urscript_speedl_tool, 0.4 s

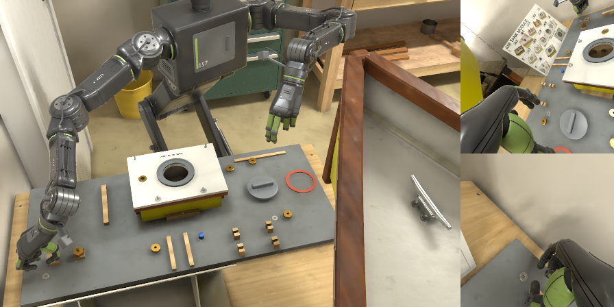R -483 1042 635, 1 100 -1, -91 0 -42, 11, tips 17 29 107, 18 65 108, 6 44 74, -10 40 66, -22 39 60. L 142 844 962, 0 100 -1, 40 0 92, 78, tips 15 0 125, 24 -93 126, 7 -93 125, -10 -40 66, -21 -39 60. Base. Camera 1095, 1 70 71, 100 -1 0

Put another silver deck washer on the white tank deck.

speedl(in_tool([0.009, 0.008, 0.039, 0.00, 0.00, 0.00]), a=5) # right
rq_move(227) # right
set_thumb([0.000, 0.000, 0.000]) # right
set_index([0.000, 0.000, 0.000]) # right
set_middle([0.000, 0.000, 0.000]) # right
set_ring([0.000, 0.000, 0.000]) # right
set_little([0.000, 0.000, 0.000]) # right
speedl(in_tool([0.000, 0.000, 0.000, 0.00, 0.00, 0.00]), a=5) # left
rq_move(48) # left
set_thumb([0.000, 0.000, 0.000]) # left
set_index([0.000, 0.000, 0.000]) # left
set_middle([0.000, 0.000, 0.000]) # left
set_ring([0.000, 0.000, 0.000]) # left
set_little([0.000, 0.000, 0.000]) # left
set_base([0.000, 0.000, 0.000])
